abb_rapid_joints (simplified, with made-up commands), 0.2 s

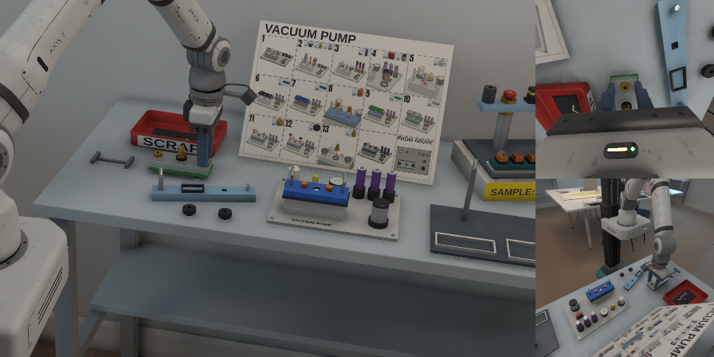R joints 29 46 92 0 41 -115, 576 -290 46, 1 0 -100, -100 8 -1, 35. Torso joints 480. Base. Camera -1063 -479 863, 89 3 -46, 7 -99 7
MoveAbsJ [29.3,46.2,91.9,0.0,41.4,-114.6], v10, fine, tool0;
g_MoveTo 35.5;
Set_torso [479.7];
Set_base [0.0,0.0,0.0];

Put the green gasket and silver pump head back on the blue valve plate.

MoveAbsJ [29.3,46.5,91.8,-0.2,41.1,-114.5], v20, fine, tool0;
